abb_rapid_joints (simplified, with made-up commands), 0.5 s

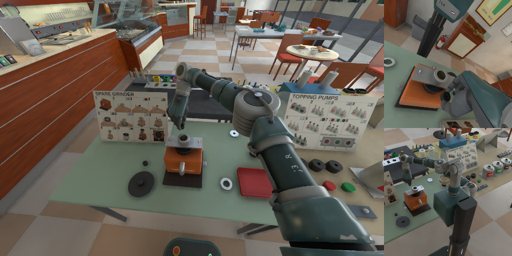R joints 93 -4 -98 39 131 -105 -115, 546 97 219, 0 -1 -100, -95 32 0, 10, tips 15 30 124, 15 64 125, 6 45 63, -10 43 56, -22 41 51. Torso joints 693. Base. Head 6 46. Camera 135 7 635, 69 7 -72, 10 -99 0
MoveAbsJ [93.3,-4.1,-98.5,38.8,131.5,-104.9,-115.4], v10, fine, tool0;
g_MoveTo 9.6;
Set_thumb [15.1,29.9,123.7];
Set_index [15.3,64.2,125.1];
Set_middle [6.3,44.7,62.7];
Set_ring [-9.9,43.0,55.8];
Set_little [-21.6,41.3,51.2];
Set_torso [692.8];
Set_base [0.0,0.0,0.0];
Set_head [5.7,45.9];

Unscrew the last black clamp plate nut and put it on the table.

MoveAbsJ [91.2,2.9,-96.7,45.1,131.8,-93.9,-101.4], v60, fine, tool0;
g_MoveTo 0.0;
Set_thumb [15.5,45.9,118.7];
Set_index [18.0,47.1,119.9];
Set_middle [6.3,44.3,63.0];
Set_ring [-10.2,42.5,55.9];
Set_little [-21.1,40.6,51.3];
